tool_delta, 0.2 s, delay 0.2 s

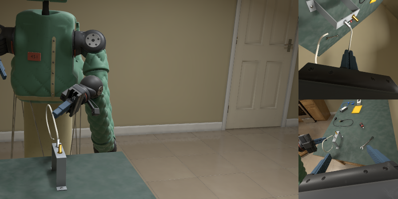R -534 309 1339, 55 58 -60, -75 2 -66, 110. L -286 410 1303, -44 29 -85, 31 -84 -44, 1. Camera 1459, 2 25 97, 100 -7 0

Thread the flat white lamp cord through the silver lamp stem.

R500500500500500500500 L505508504511501485499
